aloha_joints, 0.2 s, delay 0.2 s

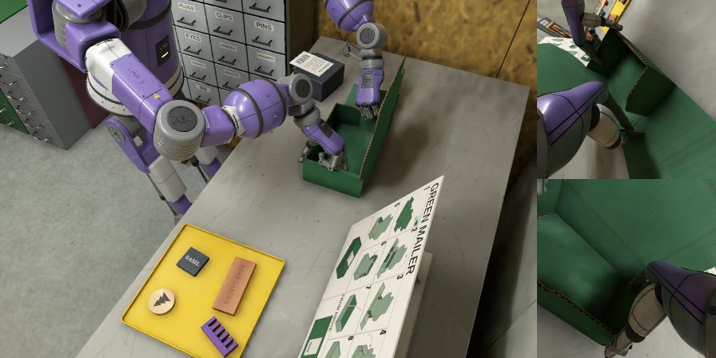R joints 81 18 -90 89 32 -79 68, 517 -15 59, -4 -20 -98, 99 10 -6, 72, tips 15 -12 123, 15 106 124, 6 44 74, -9 40 66. L joints 86 49 -98 73 118 -37 -86, 549 231 35, 31 8 -95, -12 99 5, 0, tips 3 -41 122, 18 -46 123, 7 -45 63, -10 -43 56. Torso joints 506. Base. Camera 799 -704 914, -35 53 -77, 87 50 -5
[1.500, 0.850, -1.702, 1.267, 2.064, -0.645, -1.510, 0.00, 0.003, -0.041, 0.122, 0.018, -0.046, 0.123, 0.007, -0.045, 0.063, -0.010, -0.043, 0.056, 1.418, 0.321, -1.563, 1.551, 0.558, -1.387, 1.186, 0.75, 0.015, -0.012, 0.123, 0.015, 0.106, 0.124, 0.006, 0.044, 0.074, -0.009, 0.040, 0.066, 0.506, 0.000, 0.000, 0.000]

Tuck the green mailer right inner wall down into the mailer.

[1.480, 0.825, -1.707, 1.229, 2.066, -0.653, -1.532, 0.00, 0.020, -0.076, 0.103, 0.024, -0.020, 0.105, 0.007, -0.045, 0.063, -0.010, -0.043, 0.056, 1.416, 0.325, -1.565, 1.533, 0.554, -1.393, 1.193, 0.59, 0.014, -0.007, 0.124, 0.011, 0.102, 0.125, 0.007, 0.043, 0.074, -0.009, 0.040, 0.066, 0.504, 0.000, 0.000, 0.000]
